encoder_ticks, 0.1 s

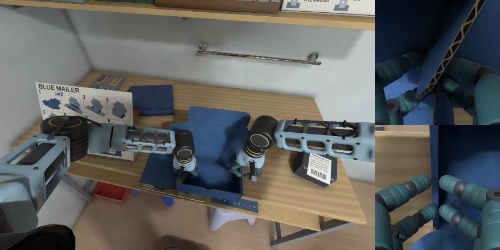R joints 95 30 -120 101 89 -62 -24, 441 -109 934, 0 1 -100, -6 100 1, 7, tips 19 -14 127, 19 9 126, -19 9 126, -19 -8 126. L joints 64 32 -98 95 62 -70 -20, 429 100 844, 5 0 -100, -1 100 0, 3, tips 19 -2 124, 19 -21 126, -19 -7 126, -19 12 128. Torso joints 799. Base. Camera 129 17 1497, 64 16 -75, 24 -97 0
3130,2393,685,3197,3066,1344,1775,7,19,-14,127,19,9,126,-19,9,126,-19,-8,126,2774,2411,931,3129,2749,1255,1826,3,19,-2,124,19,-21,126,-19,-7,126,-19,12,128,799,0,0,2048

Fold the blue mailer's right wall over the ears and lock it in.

3116,2281,704,3124,3090,1334,1812,33,19,-25,131,19,25,131,-19,26,131,-19,-26,131,2777,2411,937,3125,2765,1242,1832,42,19,25,129,19,-44,130,-19,-30,130,-19,35,131,798,0,0,2048
